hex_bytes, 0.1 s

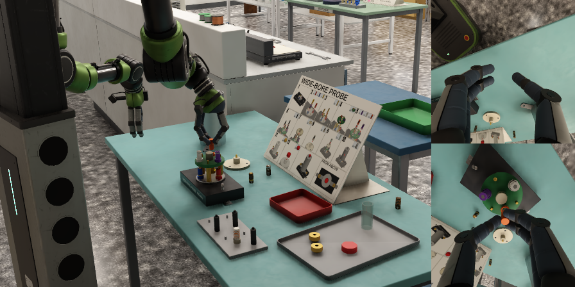R -40 601 1676, 1 100 0, -94 1 34, 3, tips 0 -10 144, 12 9 146, -12 10 146. L -285 626 1865, 0 100 0, 3 0 100, 30, tips 0 24 145, 12 -23 146, -12 -22 146. Base. Camera 1511, -2 34 94, 100 5 0

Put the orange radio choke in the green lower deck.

801804804800800800FFF800800800800800800800800800800800800800800800C34800800800800800800800800800800800800
